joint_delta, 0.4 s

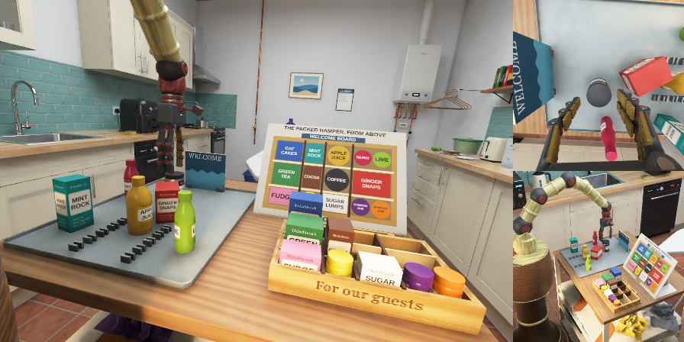R joints -5 38 23 76 0 43 -91, 700 57 125, 0 0 -100, -99 -11 0, 76. Torso joints 361. Base. Camera 39 -360 288, 95 22 -22, 24 -97 7

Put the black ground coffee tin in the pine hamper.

R505511506497506485486500 B500500500
